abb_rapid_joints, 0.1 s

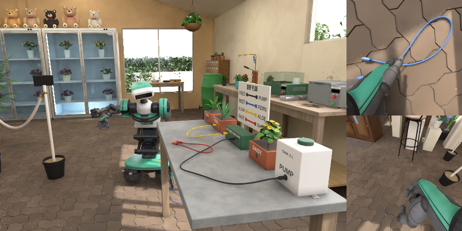R joints 82 76 -38 136 57 -112 140, 535 -317 753, 42 20 -88, 9 -98 -18, 13, tips 17 27 107, 17 67 108, 6 43 75, -10 40 66, -21 39 60. L joints 16 3 9 38 -121 23 -131, 284 211 84, 37 -72 -59, 12 -59 80, 29, tips 55 -104 74, 27 -143 97, 4 -153 102, -17 -145 98, -40 -123 85. Torso joints 13. Base. Camera 2640 440 1324, -98 -5 -21, -5 100 -2
T_ROB_R: MoveAbsJ [81.5,75.7,-37.9,136.1,57.1,-111.8,139.9], vmax, fine, tool0;
T_ROB_R: g_MoveTo 13.2;
T_ROB_R: Set_thumb [17.4,26.9,106.6];
T_ROB_R: Set_index [17.2,66.8,107.9];
T_ROB_R: Set_middle [6.5,43.3,74.5];
T_ROB_R: Set_ring [-9.8,39.8,66.0];
T_ROB_R: Set_little [-21.5,38.9,59.9];
T_ROB_L: MoveAbsJ [15.7,3.1,8.9,37.9,-121.3,22.6,-131.4], vmax, fine, tool0;
T_ROB_L: g_MoveTo 29.1;
T_ROB_L: Set_thumb [55.4,-104.2,74.0];
T_ROB_L: Set_index [27.0,-143.4,96.6];
T_ROB_L: Set_middle [4.3,-153.2,101.8];
T_ROB_L: Set_ring [-17.3,-144.9,97.5];
T_ROB_L: Set_little [-40.2,-123.2,85.2];
Set_torso [12.6];
Set_base [0.0,0.0,0.0];

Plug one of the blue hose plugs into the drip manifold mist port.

T_ROB_R: g_MoveTo 13.3;
T_ROB_R: Set_thumb [17.3,26.7,106.7];
T_ROB_R: Set_index [16.8,67.2,108.2];
T_ROB_R: Set_middle [5.8,44.0,74.7];
T_ROB_R: Set_ring [-9.9,39.9,66.6];
T_ROB_R: Set_little [-21.3,38.8,59.9];
T_ROB_L: MoveAbsJ [15.9,2.9,8.7,37.7,-121.5,22.4,-131.1], vmax, fine, tool0;
T_ROB_L: g_MoveTo 28.7;
T_ROB_L: Set_thumb [55.2,-104.2,74.0];
T_ROB_L: Set_middle [4.0,-152.8,102.2];
T_ROB_L: Set_ring [-18.2,-145.1,97.3];
T_ROB_L: Set_little [-40.2,-123.3,85.2];
Set_base [-0.2,0.1,0.0];
